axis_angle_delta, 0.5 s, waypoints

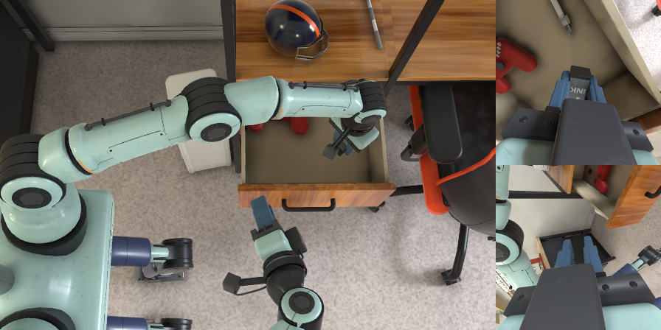R 320 118 879, -22 84 -50, 38 -40 -84, 20. L 515 311 686, 0 0 -100, 62 -78 0, 29. Camera 293 -83 1795, 0 30 -96, 100 -1 0

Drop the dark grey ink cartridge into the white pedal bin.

right position: 0.0 0.0 0.0; rotation: 0.04 -1.00 -0.08 0.1
left position: -15.0 -2.4 7.8; rotation: -0.82 0.51 0.26 9.6; gripper: 0.0
